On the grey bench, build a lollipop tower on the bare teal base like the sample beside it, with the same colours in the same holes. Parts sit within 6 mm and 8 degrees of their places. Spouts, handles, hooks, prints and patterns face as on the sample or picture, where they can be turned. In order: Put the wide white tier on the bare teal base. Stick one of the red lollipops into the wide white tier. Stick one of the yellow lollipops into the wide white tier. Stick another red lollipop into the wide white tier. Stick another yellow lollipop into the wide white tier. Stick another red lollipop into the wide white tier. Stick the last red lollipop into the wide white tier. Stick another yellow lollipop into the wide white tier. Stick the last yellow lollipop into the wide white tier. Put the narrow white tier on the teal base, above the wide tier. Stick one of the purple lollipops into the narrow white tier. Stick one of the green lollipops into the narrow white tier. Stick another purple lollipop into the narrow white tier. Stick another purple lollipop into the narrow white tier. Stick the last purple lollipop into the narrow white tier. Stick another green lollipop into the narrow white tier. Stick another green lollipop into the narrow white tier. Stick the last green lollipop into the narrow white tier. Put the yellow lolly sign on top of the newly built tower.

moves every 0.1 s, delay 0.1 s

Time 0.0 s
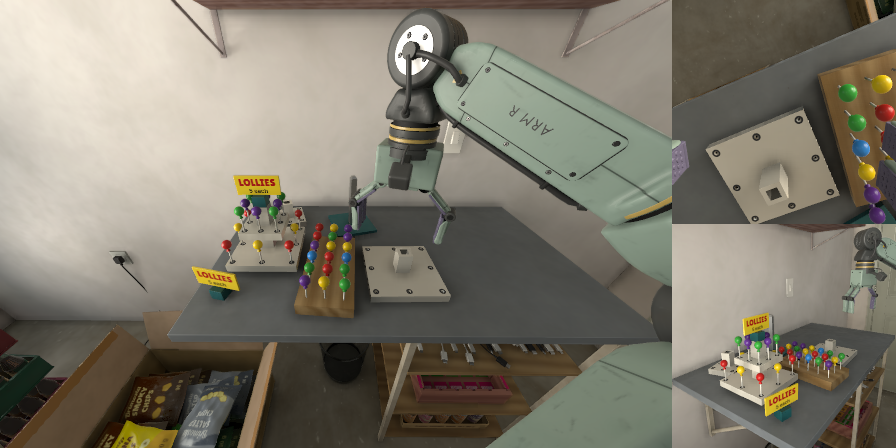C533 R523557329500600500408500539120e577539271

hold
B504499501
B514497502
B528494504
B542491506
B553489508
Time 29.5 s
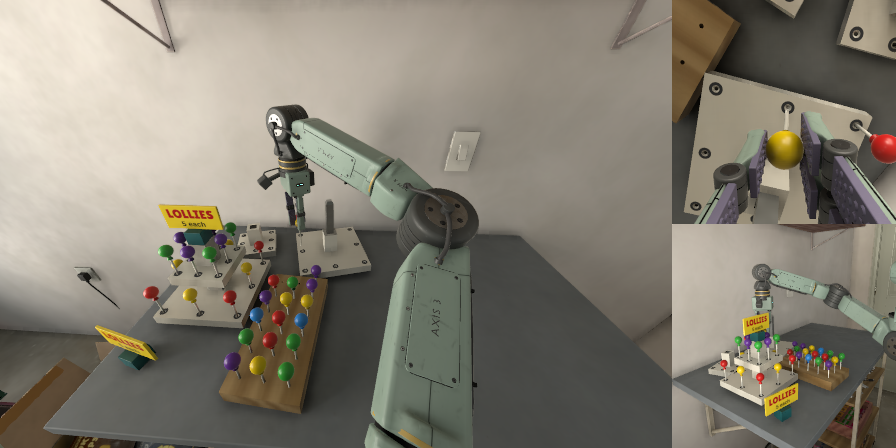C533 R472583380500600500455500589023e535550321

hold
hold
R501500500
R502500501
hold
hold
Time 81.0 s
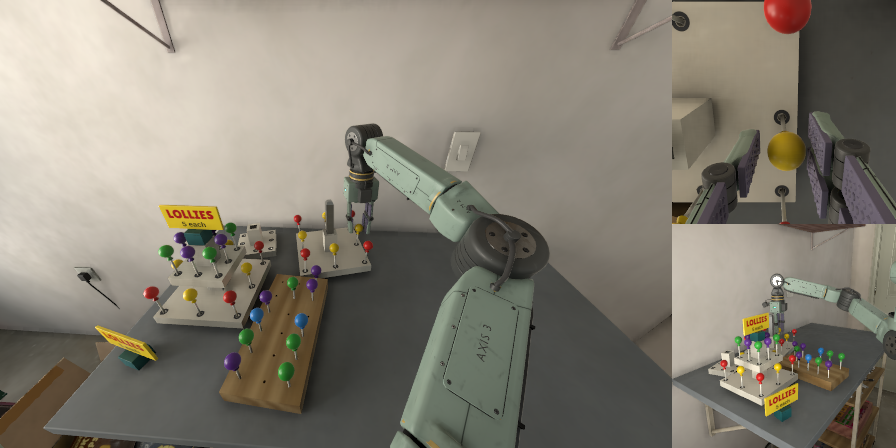C533 R514593389500600500598500521034e555556313

hold
R500487500
R499473500
R497458500
R495451500501500500536
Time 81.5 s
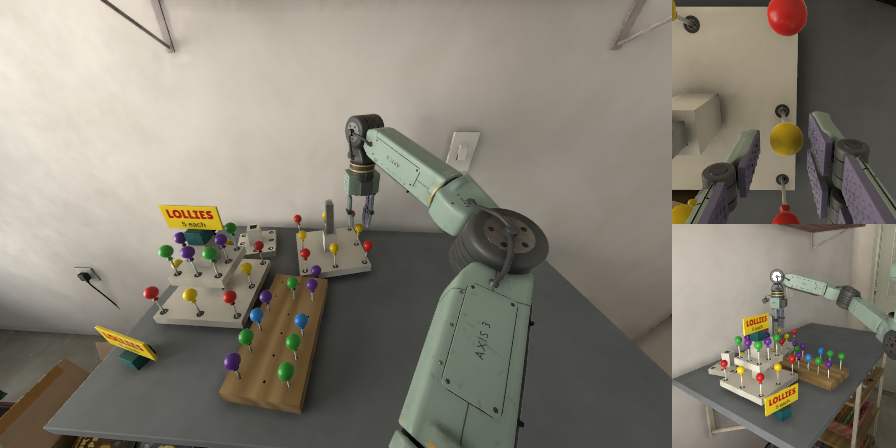C533 R514586389500600500598500520034e554554313

R488448501502500500500
R480450502503500500500
R469457503505500501500
R459465504506500501500
R452478505508500501500
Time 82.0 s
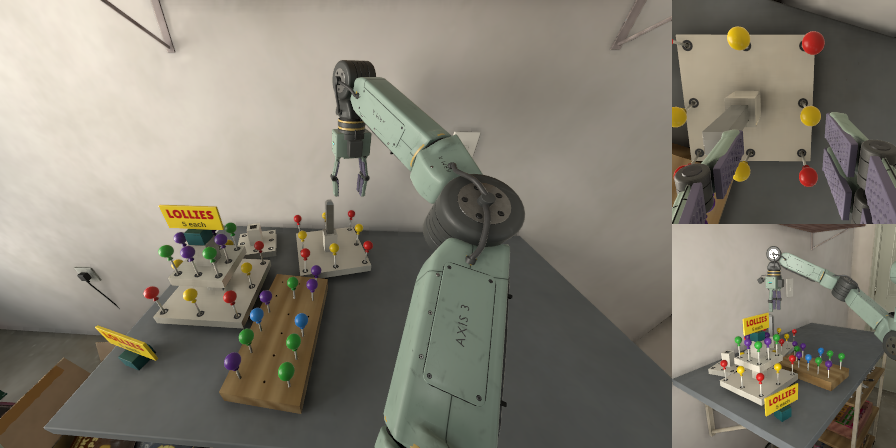C533 R504562390498600505598501520061e542542314

R447487505509500502500
R446498505509500502500
R445505505509499502500
R446513506510499502500
R448519505510499503500
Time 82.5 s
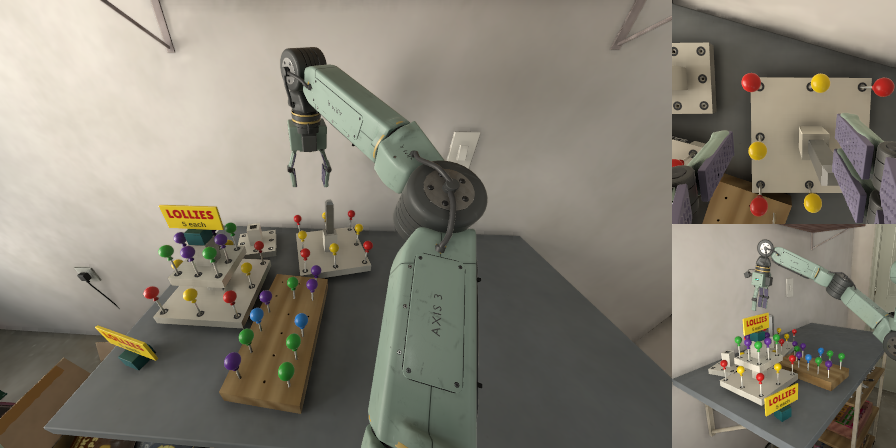C533 R477559393496598520598500521070e531538316

R450524505510500503500e492519514
R453526504509500503500e491522515
R453530505509500503500e490522514
R455531505509500502500e487524515
R456532504509499502500e486524515
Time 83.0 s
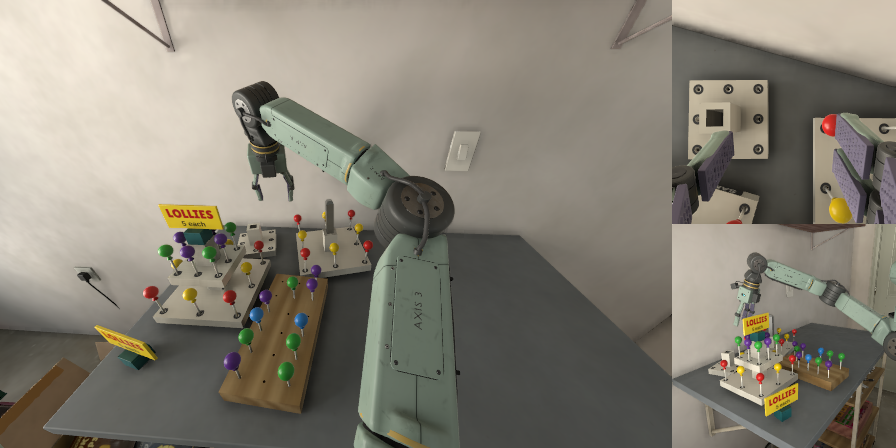C533 R452571395492593536598500521070e526545322

R456534504509499502500e486521512
R463532503508500502500
R471529502506500502500
R482523502504500501500
R491516501
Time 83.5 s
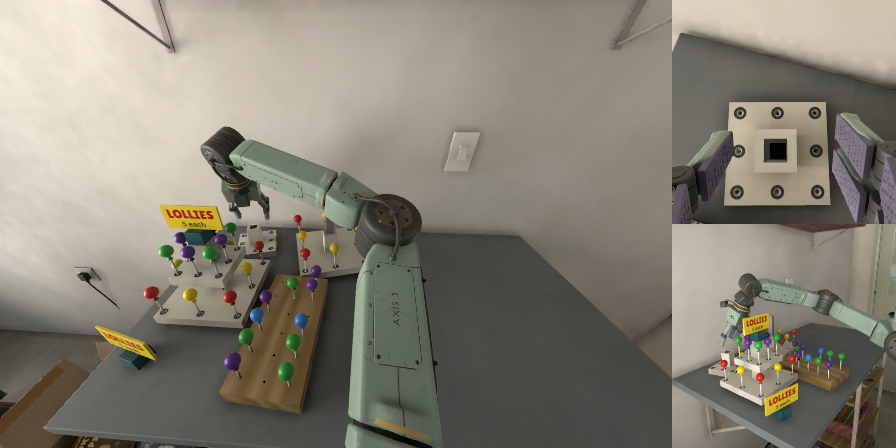C533 R433587397489587547598500522070e519555328

R497509501
hold
hold
hold
R501509499
R501519499501499500500
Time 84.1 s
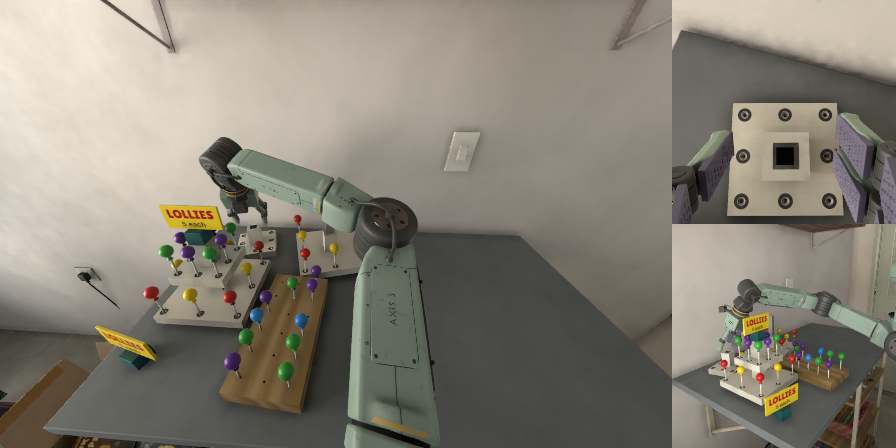C533 R432591397489587548598500522070e518557329

R501525500
R501523500
R500519500
R500514500
R500508500
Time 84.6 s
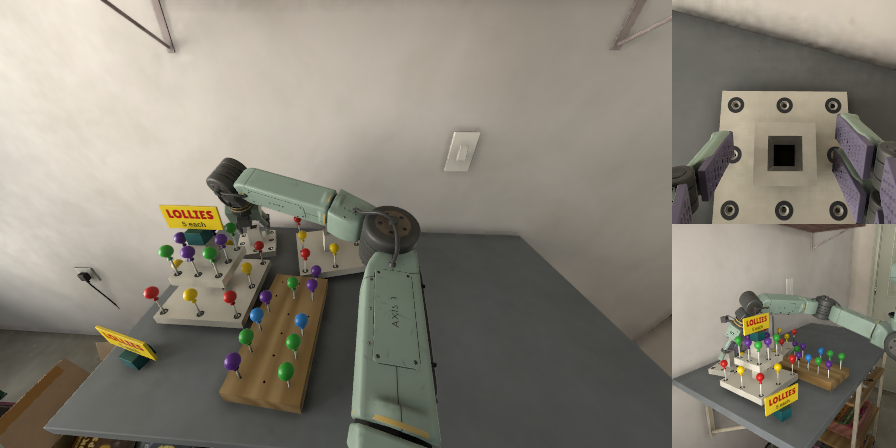C533 R432602397489586549597500523070e520562330

hold
hold
R500500500500500501461
hold
hold
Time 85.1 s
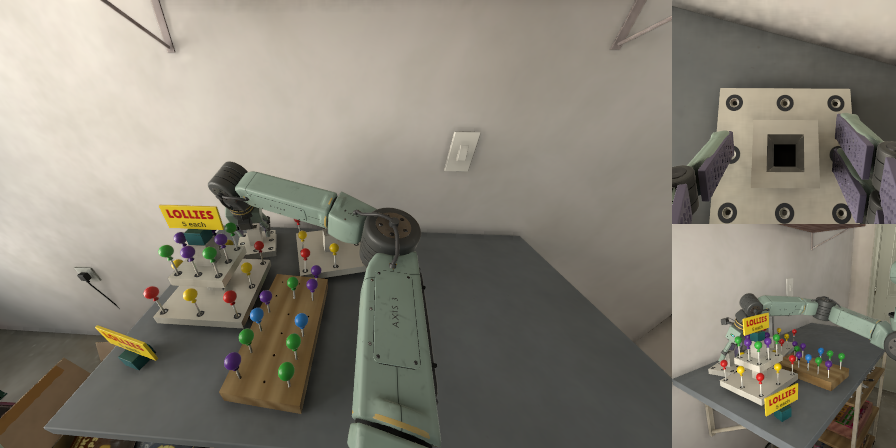C533 R432603397488586549597500523068e521563330

hold
hold
hold
hold
hold
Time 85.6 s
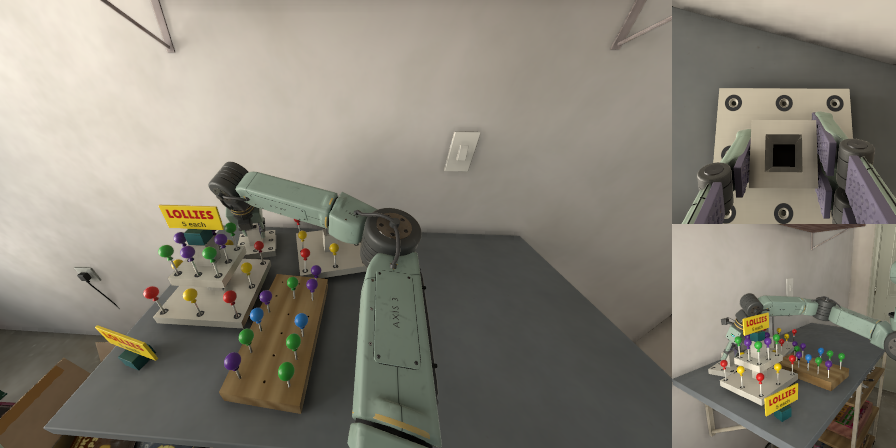C533 R432603397488586549597500523037e521563330

hold
hold
R500500500500500500490
hold
hold
hold
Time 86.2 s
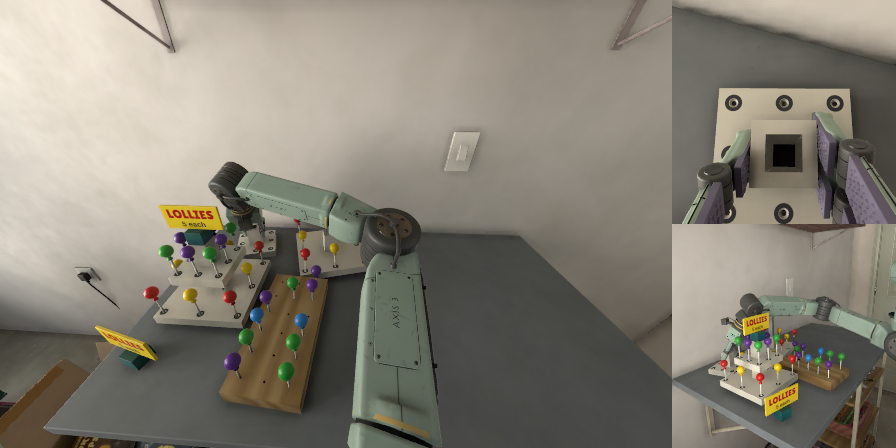C533 R432603397488586549597500523037e521563330

hold
R502487501
R504473502
R506456503500500500500
R508448502
R513443502
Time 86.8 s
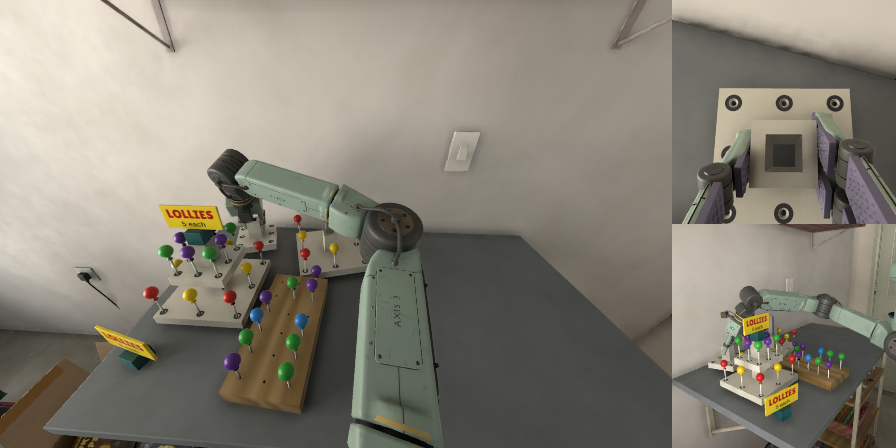C533 R434594398488587548597501523037e521559329

R517445500
R523448499
R527452497e509488493
R533456494e514496495
R538461491500501500500
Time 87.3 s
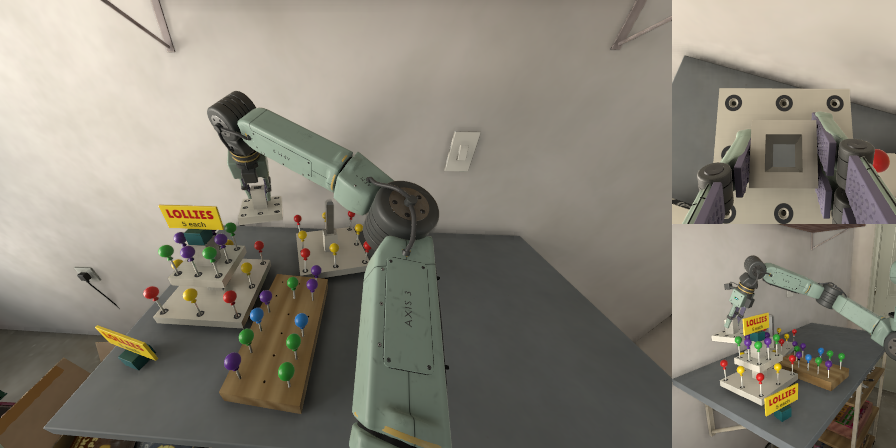C533 R443568398488587549597500523037e522548324

R544467490
R547472488
R549478488
R550483487
R552486486500501500500
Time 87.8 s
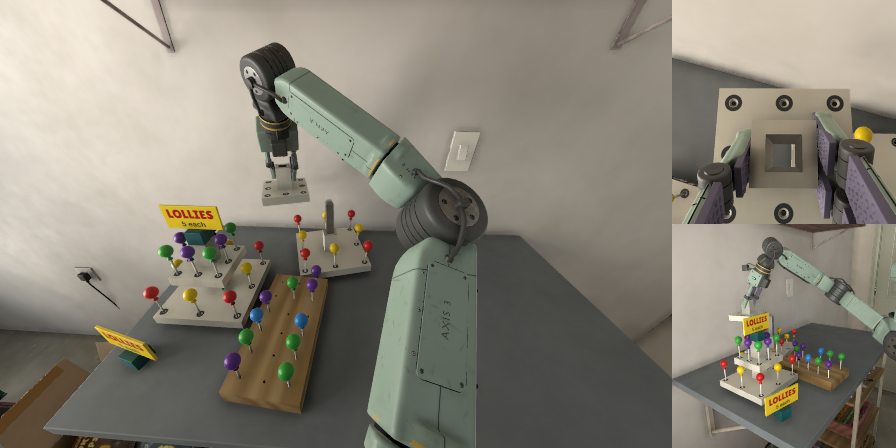C533 R465552392488587549598501522037e536544318

R551490486e536506483
R547495488
R541500490
R526504493
R513508496e514503490
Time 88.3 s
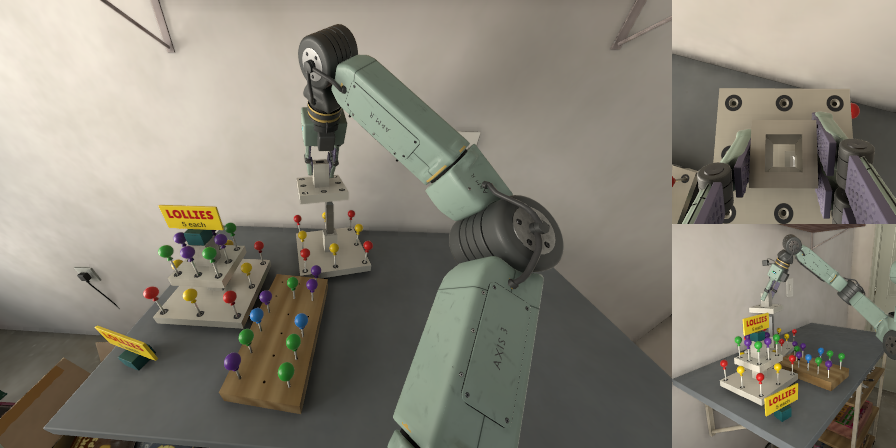C533 R490548386489586549598501521037e554547309

R504506499e507499493
hold
hold
hold
R500505499501500500500
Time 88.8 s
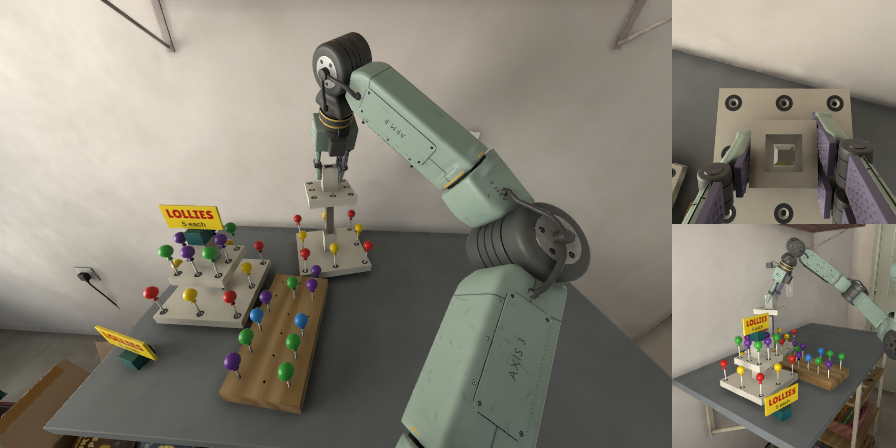C533 R493550385489587549598501521037e557547307

R499511499
R500514499
R500514499
R500520499
R500529500
